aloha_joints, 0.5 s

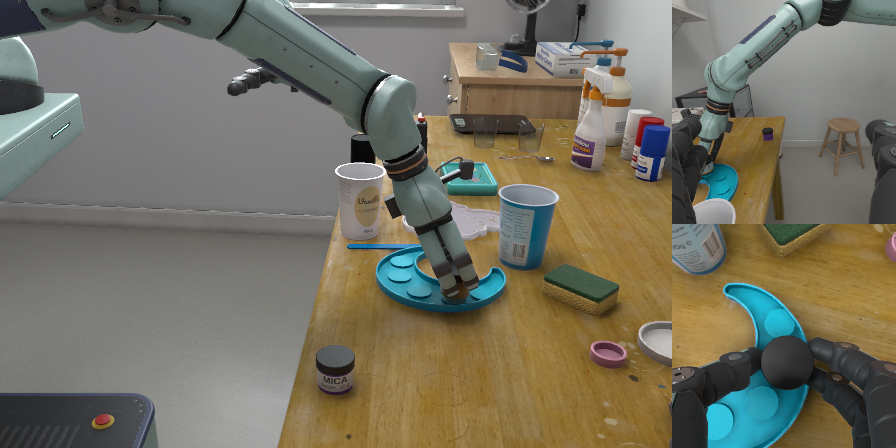R joints 5 71 14 61 133 -40 -47, 861 -168 51, 42 2 -91, 7 -100 0, 38, tips 0 -30 177, 15 32 178, -15 29 178. L joints 23 52 6 92 30 93 -82, 605 101 265, -1 -100 -7, -100 1 -1, 152, tips 0 92 177, 15 -91 178, -15 -91 178. Torso joints 538. Camera 683 -1064 527, 0 91 -41, 100 0 0
[0.393, 0.916, 0.106, 1.614, 0.520, 1.618, -1.437, 1.00, 0.000, 0.092, 0.177, 0.015, -0.091, 0.178, -0.015, -0.091, 0.178, 0.093, 1.241, 0.244, 1.056, 2.319, -0.690, -0.823, 0.25, 0.000, -0.030, 0.177, 0.015, 0.032, 0.178, -0.015, 0.029, 0.178, 0.538]

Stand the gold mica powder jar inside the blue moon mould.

[0.393, 0.917, 0.106, 1.613, 0.519, 1.619, -1.436, 1.00, 0.000, 0.092, 0.177, 0.015, -0.091, 0.178, -0.015, -0.091, 0.178, 0.095, 1.259, 0.240, 1.046, 2.309, -0.677, -0.821, 0.15, 0.000, -0.021, 0.174, 0.015, 0.022, 0.176, -0.015, 0.021, 0.175, 0.538]
